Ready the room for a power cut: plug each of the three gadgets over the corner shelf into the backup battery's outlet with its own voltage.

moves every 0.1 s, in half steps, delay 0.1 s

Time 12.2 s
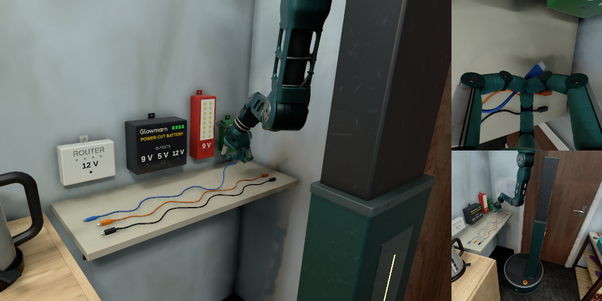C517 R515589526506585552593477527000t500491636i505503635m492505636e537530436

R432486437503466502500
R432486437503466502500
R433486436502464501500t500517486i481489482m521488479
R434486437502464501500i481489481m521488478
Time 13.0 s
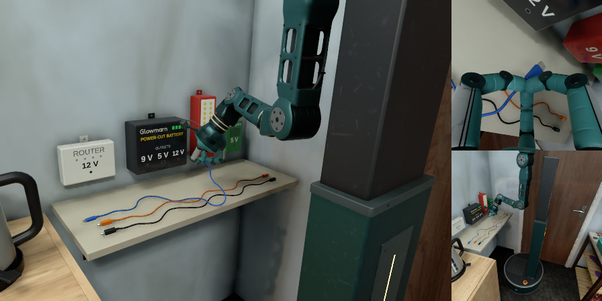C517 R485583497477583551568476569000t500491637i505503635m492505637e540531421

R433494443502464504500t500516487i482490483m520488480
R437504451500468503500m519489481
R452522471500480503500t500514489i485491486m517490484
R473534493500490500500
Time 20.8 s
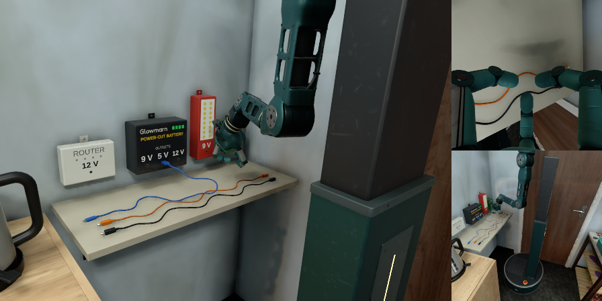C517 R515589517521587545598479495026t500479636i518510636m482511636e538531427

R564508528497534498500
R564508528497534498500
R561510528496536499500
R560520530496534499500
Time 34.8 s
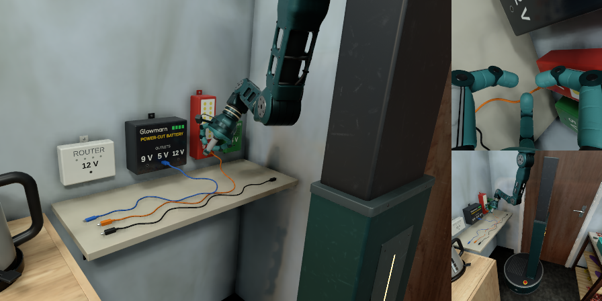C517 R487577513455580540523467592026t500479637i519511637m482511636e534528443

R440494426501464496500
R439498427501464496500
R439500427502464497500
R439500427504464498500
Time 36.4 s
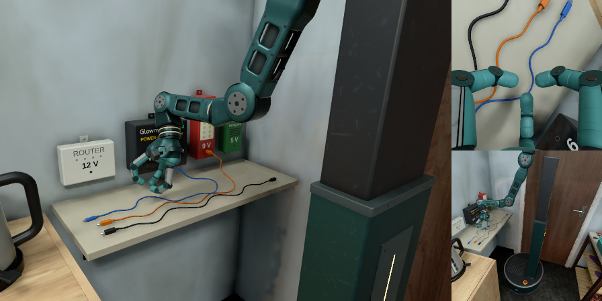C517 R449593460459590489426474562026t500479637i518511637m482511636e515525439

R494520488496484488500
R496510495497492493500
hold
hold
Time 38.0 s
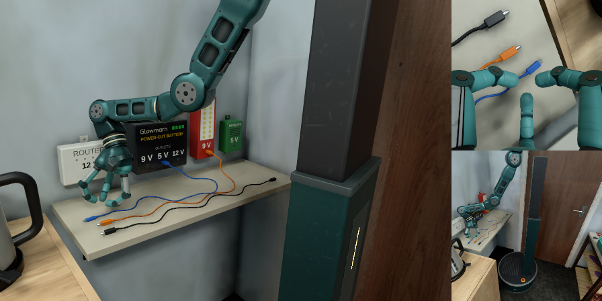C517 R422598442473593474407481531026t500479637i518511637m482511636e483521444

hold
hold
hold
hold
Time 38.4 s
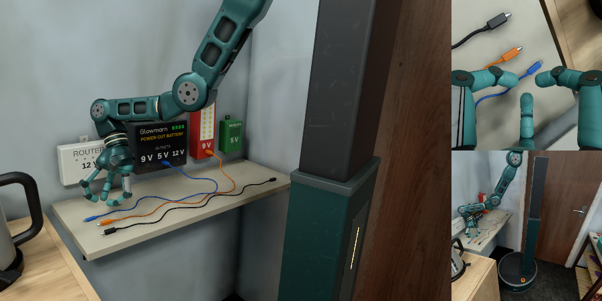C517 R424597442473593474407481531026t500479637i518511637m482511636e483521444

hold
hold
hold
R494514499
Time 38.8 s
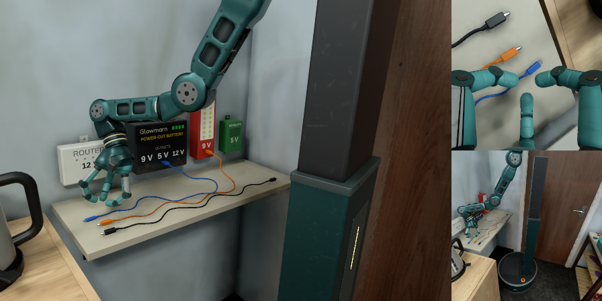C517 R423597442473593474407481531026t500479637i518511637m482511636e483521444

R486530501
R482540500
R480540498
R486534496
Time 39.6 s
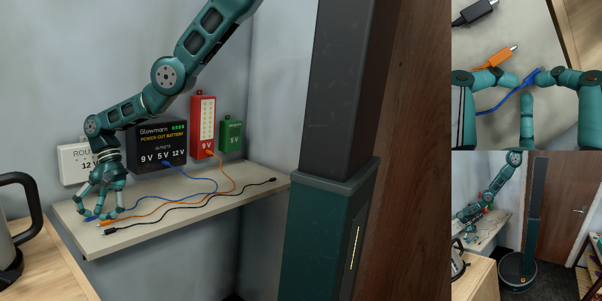C517 R419607441472593474407481531025t500480636i518511637m482510636e470513447

hold
Rt500501501i497499500m501499501
R502506499t500504501i496497500m503498501
hold
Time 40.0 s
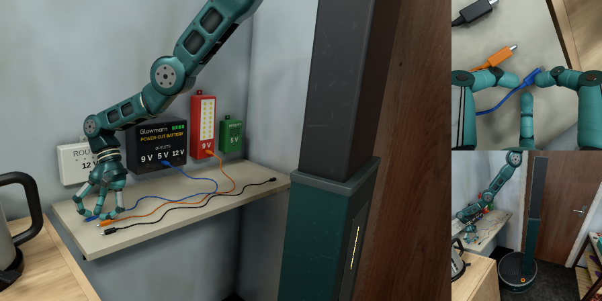C517 R419607441473593474407481531023t500480635i517510637m483510636e470513447

Rt500503501i495497500m503498501
Rt500503501i495497500m503498501
Rt500503501m503498501
Rt500498501i499499500m500500501
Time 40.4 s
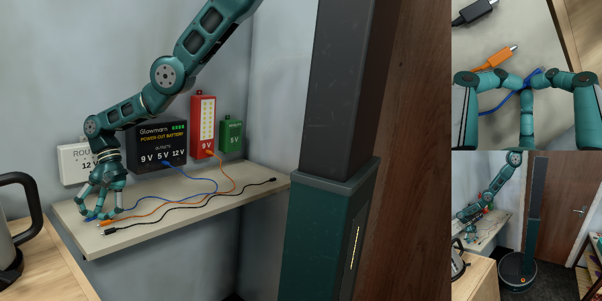C517 R419608441473593474407481531012t500486636i512507637m488507636e470513447

Rt500505496i490494493m508495494
Rt500511492i483490486m515491487
Rt500513491i482490485m517490485
R501502502t500511494i489494492m513492490
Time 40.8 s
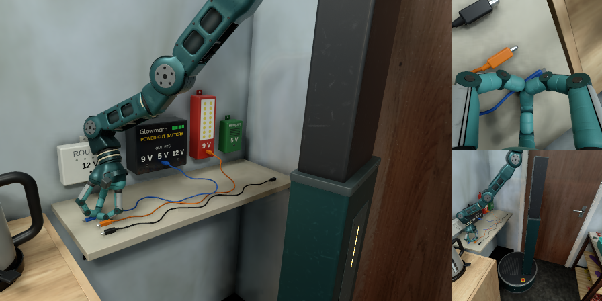C517 R419608441473593474407481531002t500488634i505503632m491505633e470513447

Rt500507496i493496496m510494494
Rt500504498i497498499m506497498
Rt500503499i498499500m504498499
R500504500t500502499i499500501m503498499
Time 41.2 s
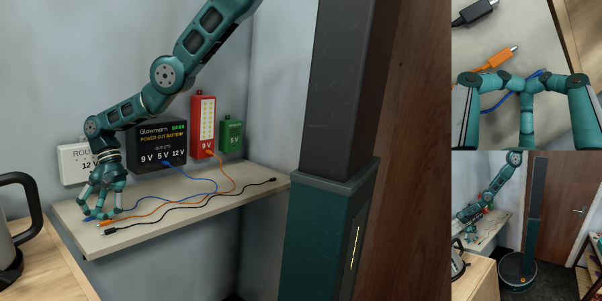C517 R419608441473593474407481531002t500489635i505503633m491505634e470513447

Ri500500502m502499500
Rt500501500i501500502
Rt500502499i499500500m503498499
R500502500t500507495i493496495m510494493
R500498500t500513490i485492487m517490485
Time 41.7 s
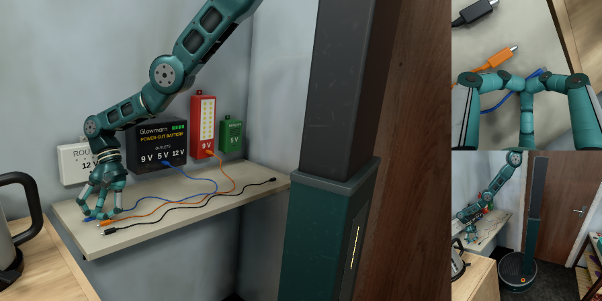C517 R419608441473593474407481531002t500489636i505503634m491505635e469512447

R500488500t500517487i481489482m521488480
R500478500t500515488i483490484m520488482
R500468500t500512491i486492489m517490487
R503466500i486492488
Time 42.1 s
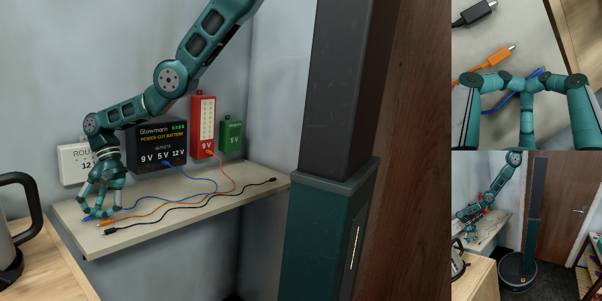C517 R419605441473593474407481531001t500490636i505503634m491505635e473515446

R503478500m517490486
Rt500513490
hold
hold
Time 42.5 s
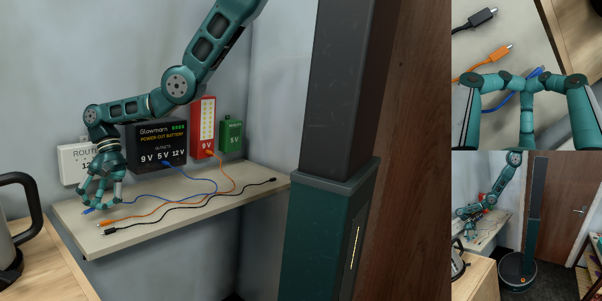C517 R419601441473593474407481531000t500490637i504503635m491505636e477518445

hold
hold
R504476502498502504500
R508452506495502509500
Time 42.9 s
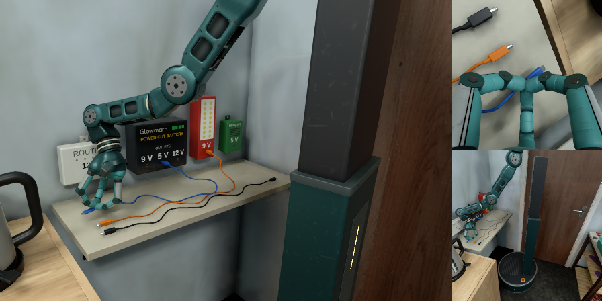C517 R419600441472593474407481531000t500490637i504503635m491505636e476518445

R519452523490504519500t500514489i484491486m519489484
R527464540484506528500t500516487i483490483m520488481
R536474550483508532500t500517485i481489480m522487478
R539476554485510533500t500517486i481489481m522487479
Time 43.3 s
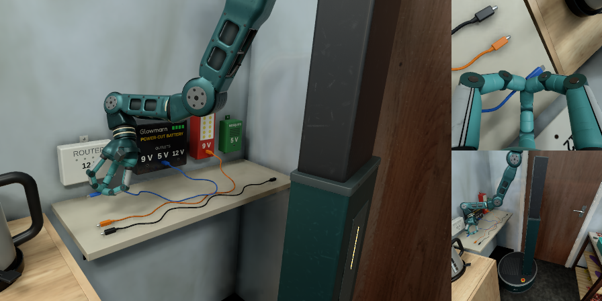C517 R423591447457584468412469537000t500490637i504503635m491505637e489524445

R543474553490512532500t500518485i480489480m523487478
R546470550493516532500t500516487i482490483m521488481
R551464546495520532500t500518485i480489480m523487478
R553458542497522531500t500519484i479488478m524486476
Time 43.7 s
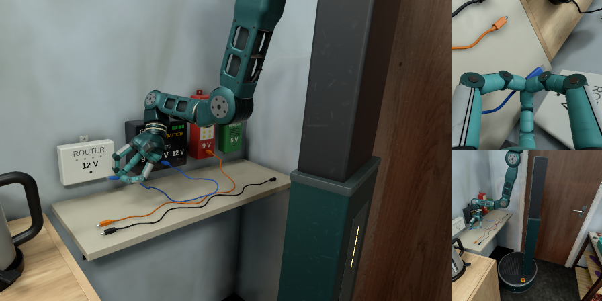C517 R431585457438571467424455546000t500490637i504503635m491505637e505529445

R556452540499524527500
R553448537500526526500t500519483
R551444533502528524500
R548442533501530523500
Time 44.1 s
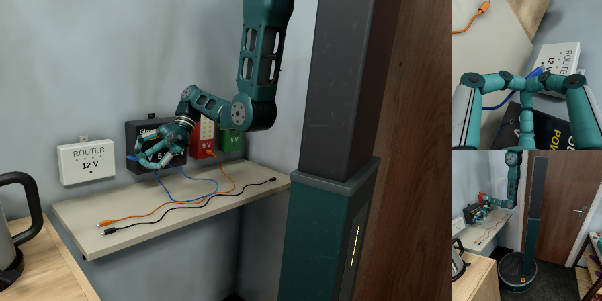C517 R443572468417553481448440560000t500490638i504502636m491505637e518531436

R542440535501532520500
R539438541502532519500
R533440550500534516500
R528442560496534514500
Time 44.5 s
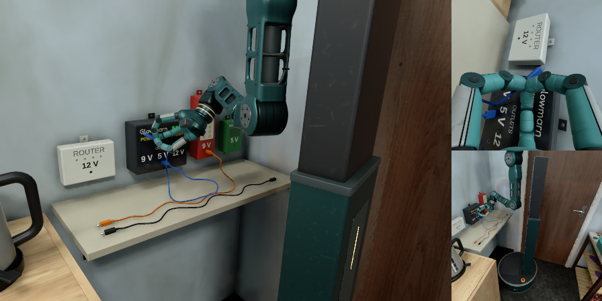C517 R452559477408540503473433569000t500490638i504502636m491505637e523531426

R523448569493534514500
R522456578490534510500
R525466581488534507500t500516486i482490482m521488480
R531474578487534506500t500514488i484491485m519489483
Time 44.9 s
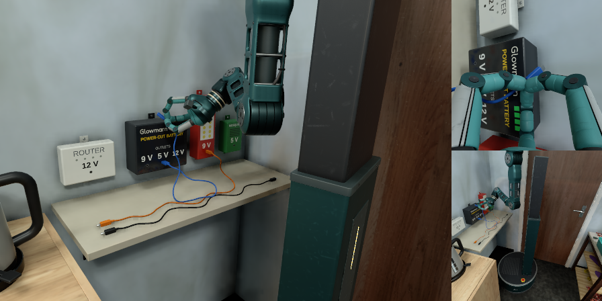C517 R458548493409533524497436577000t500490638i504502636m491505637e522531428

R539484569485534504500
R549494560483534504500
R558506548483534504500
R566516539483534501500
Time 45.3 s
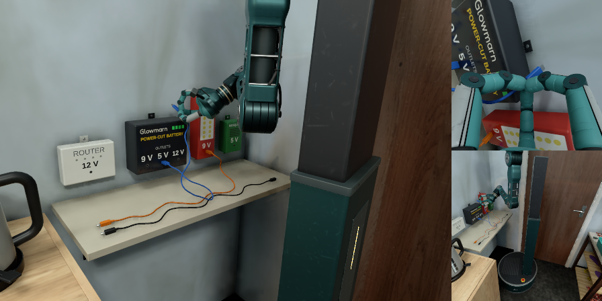C517 R467545508416535542519446582000t500490638i504502636m491505637e521531433

R572528534483532498500
R575540534483532496500
R574550540482528491500
R574556546481524487500t500515487i483490484m520489482
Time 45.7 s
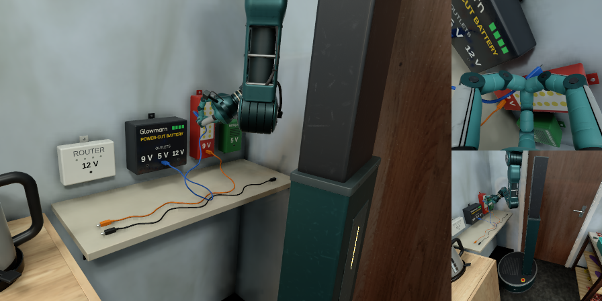C517 R484552516429542556538456581000t500490638i504502636m491505637e521531433

R570558551482520484500t500517485i481489481m522488479
R567558554482516481500t500519484i480488479m523486477
R567556556482512478500t500519483i479488477m524486475
R568554558481510477500
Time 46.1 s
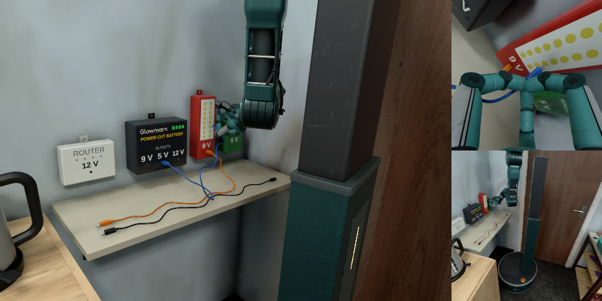C517 R499565527443558558544462581000t500490638i504502636m491505637e523530443

R568550561480508475500
R569548562480506472500
R569544562479504471500
R564542559479502471500
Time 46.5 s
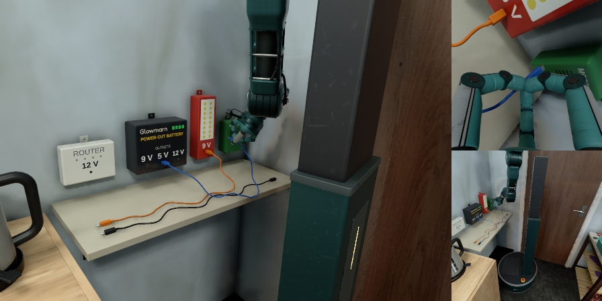C517 R515577540458575551542466584000t500490638i504502636m491505637e528526460

R542544545485500479500
R517544527491500486500
R503528510
R500508500499500498500
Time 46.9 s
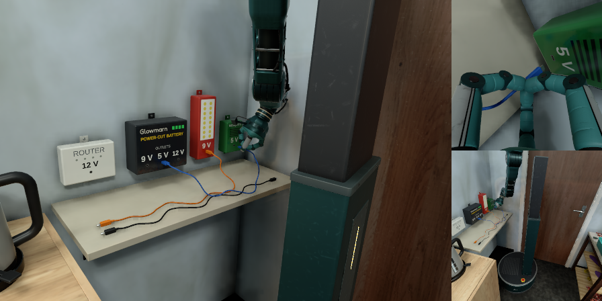C517 R523586549468585543537470588000t500490638i504502636m491505637e532518476

Rt500518485i480489480m523487478
Rt500515488i484491485m519489483
R498500501
R494496508502498499500
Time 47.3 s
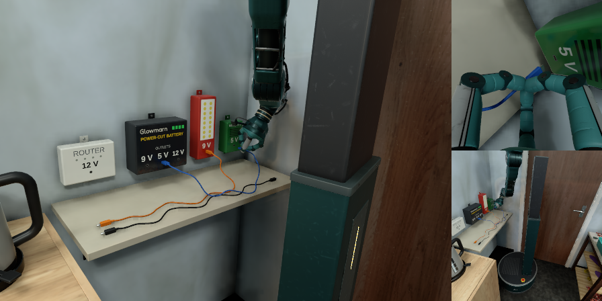C517 R523587549468585543537470588000t500490638i504502636m491505637e532518477

R487492513
R486492514500498497500
R487496513
R490498510
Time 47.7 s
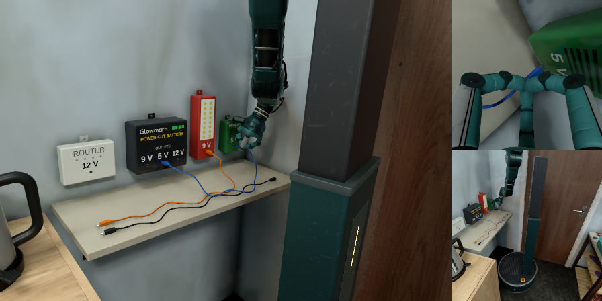C517 R520585551469585543536469588000t500490638i504502636m491505637e531517479

R494500508
R495502507
R498504504
R499504506i483490484m520488482
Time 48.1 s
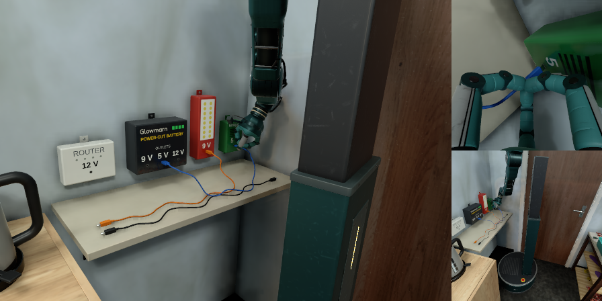C517 R519586553469585543536469588000t500490638i504502636m491505637e530515481

R498502507t500517485i481489481m522487479
R495500507t500519484i479488478m524486476
R492498506t500519483i479488477m525486475
hold
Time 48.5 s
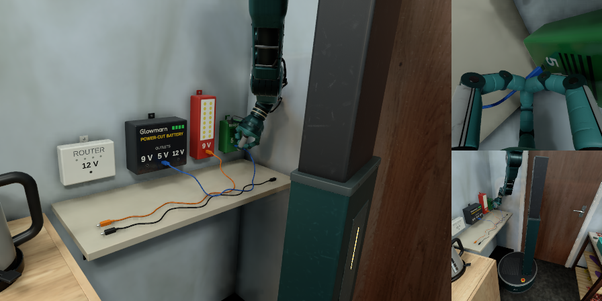C517 R519586553469585542536469588000t500490638i504502636m491505638e531515482

hold
hold
R490500510504500505500
R489500515508500506500
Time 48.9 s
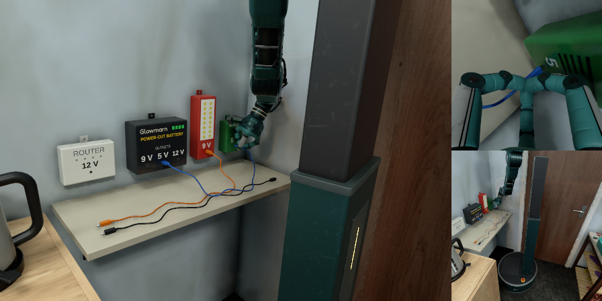C517 R519586553469585543536469588000t500490638i504502636m491505637e530515482

R486498517508500506500
R482498520508498506500
R481500524
R480498526
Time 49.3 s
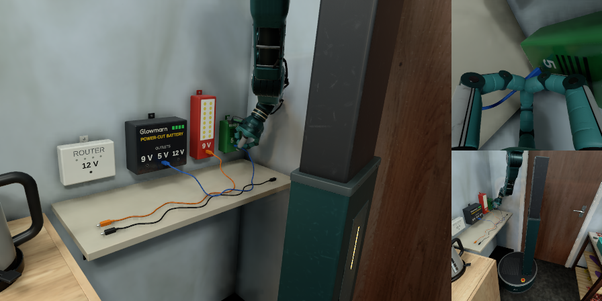C517 R518586554465582546537467587000t500490638i504502636m491505638e531515481

R482498522503500500500
Ri479488477
R487498516
R492498512
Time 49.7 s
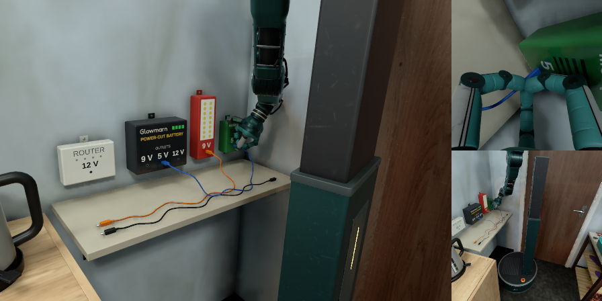C517 R518586554465582546537467587000t500490638i504502636m491505638e531515482

R495498507
R500498503
R502498499
R503498495
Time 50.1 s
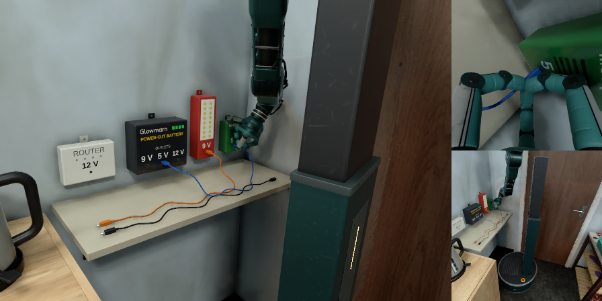C517 R518586554465581547537466587000t500490638i504502636m491505638e531516480

R506500495
Rt500518484i480489479m523487477
Rt500520482i478488476m525486474
hold
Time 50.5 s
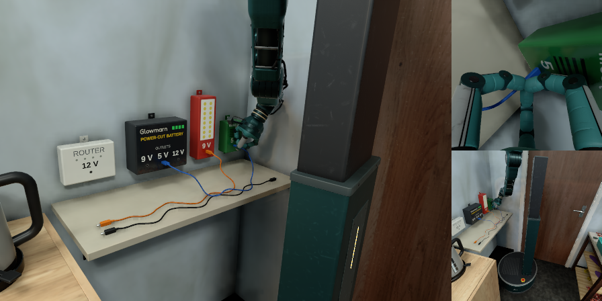C517 R518586554465581547537466586000t500490638i504502636m491505638e531516480

R502498499500500500500 B500500500
hold
hold
R502500499
R500500500
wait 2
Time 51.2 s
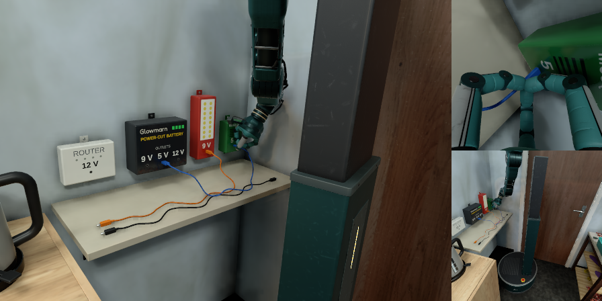C517 R518586554465581547537466586000t500490638i504502636m491505638e531516480

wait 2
R503500497t500517485i482490480m522487478
R506500495t500505493i495497491m510494489
Rt500493498i509505499m495503497
R505500493t500489499i514508501m491505499
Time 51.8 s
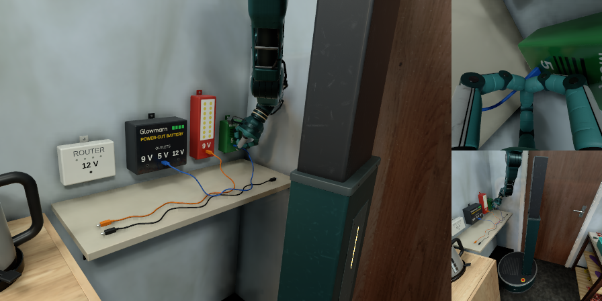C517 R518586554465581547537465586000t500490637i505503635m491505637e531516480

Rt500488500i513507502m489506500
Ri510506502m493504501
R500500500t500498500
Ri502501501
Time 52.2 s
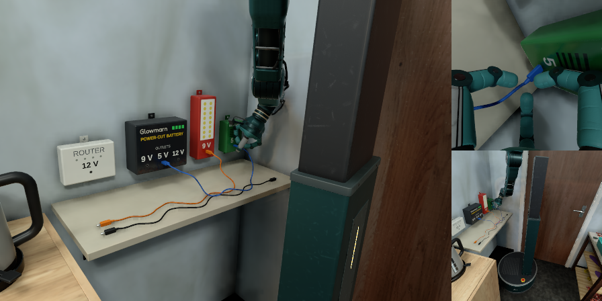C517 R519585553465581547537466586026t500478636i517510636m482511636e531516479

hold
Rt500501500
R502492496i502501501
R507478484
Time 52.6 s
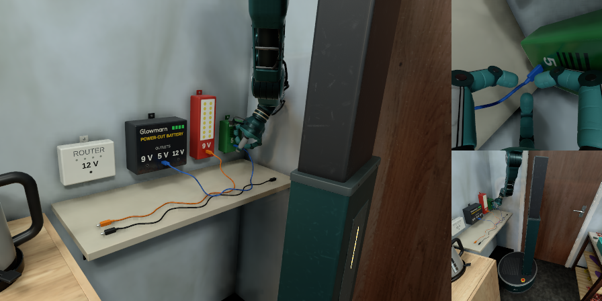C517 R519586553465581547537465586025t500478636i517510636m482511636e531517479

R494470464503494500500i501500500
R463470442511484501500
R437474430515478503500
R424480426515474503500i499500500
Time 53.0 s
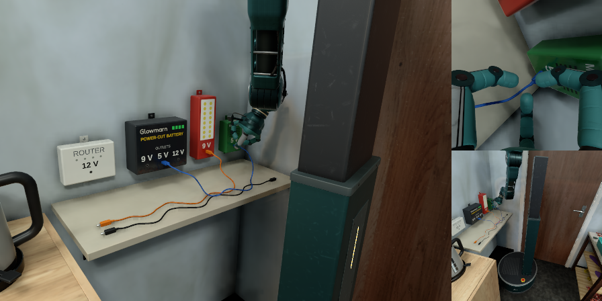C517 R515579544461578549530461587026t500479636i519511637m481511636e529522469

R421486425515472503500
R422490424515472503500
R425494421514470504500
R429496419512468505500
